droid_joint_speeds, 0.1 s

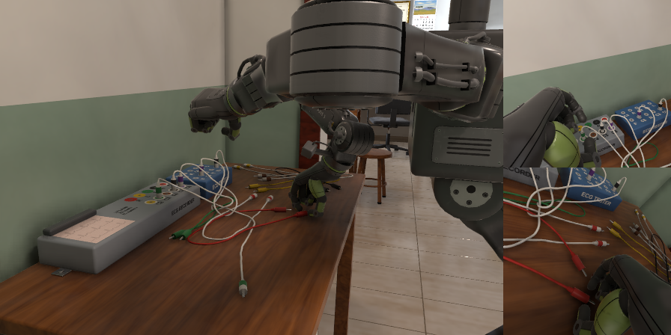R joints 89 3 -116 127 59 -105 168, 310 -29 0, 5 7 -100, 78 -62 0, 13, tips 17 27 107, 18 67 107, 7 43 75, -10 40 67, -22 39 60. L joints 104 67 -107 133 32 -34 101, 467 120 208, 27 -58 -77, -92 7 -38, 13, tips 17 -27 106, 17 -67 108, 6 -44 74, -10 -40 66, -21 -39 60. Torso joints 339. Base. Camera 133 888 333, 31 -92 -23, -95 -32 1

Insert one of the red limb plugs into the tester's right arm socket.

[0.00, 0.00, 0.00, 0.00, 0.00, 0.00, 0.00, 0.87, 0.000, 0.000, 0.000, 0.000, 0.000, 0.000, 0.000, 0.000, 0.000, 0.000, 0.000, 0.000, 0.000, 0.000, 0.000, 0.00, 0.00, 0.00, 0.00, 0.00, 0.00, 0.00, 0.86, 0.000, 0.000, 0.000, 0.000, 0.000, 0.000, 0.000, 0.000, 0.000, 0.000, 0.000, 0.000, 0.000, 0.000, 0.000, 0.000, 0.000, 0.000, 0.00]
